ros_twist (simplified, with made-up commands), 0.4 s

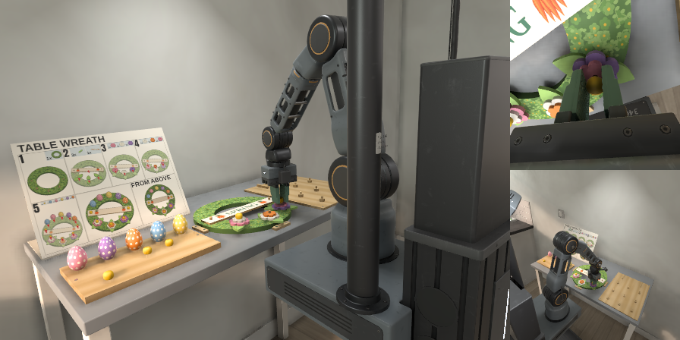R 384 -38 42, 0 -1 -100, -25 -97 1, 18. Base. Camera -385 625 347, 78 -58 -21, -61 -79 -6

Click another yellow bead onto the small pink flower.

twist: {linear: {x: -0.001, y: -0.002, z: -0.019}, angular: {x: 0.00, y: 0.00, z: 0.00}}
gripper: {position: 0.009}
cmd_vel: {linear: {x: 0.000, y: 0.000}, angular: {z: 0.000}}
